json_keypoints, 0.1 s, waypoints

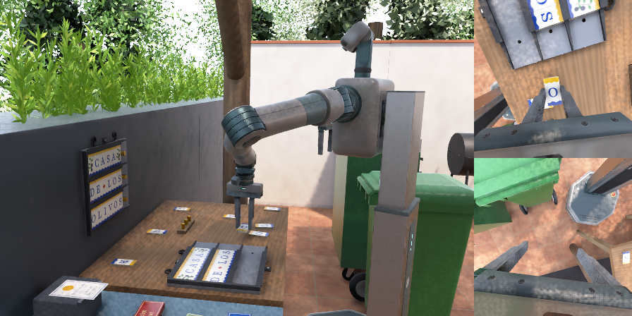R 345 -415 1036, 0 0 -100, 0 100 0, 128. L 345 389 853, 0 0 -100, 96 30 0, 37. Base. Camera -401 1556 1367, 55 -82 -18, -83 -56 1
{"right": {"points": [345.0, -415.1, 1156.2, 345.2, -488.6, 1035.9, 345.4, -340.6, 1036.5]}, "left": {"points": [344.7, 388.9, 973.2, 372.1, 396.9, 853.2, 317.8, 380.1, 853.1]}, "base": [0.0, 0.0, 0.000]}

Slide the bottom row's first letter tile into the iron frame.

{"right": {"points": [345.4, -414.5, 1156.3, 345.1, -488.6, 1036.4, 345.3, -340.6, 1036.2]}, "left": {"points": [324.2, 401.8, 972.6, 334.4, 402.2, 852.7, 314.3, 402.2, 852.6]}, "base": [-0.5, 0.4, 0.000]}
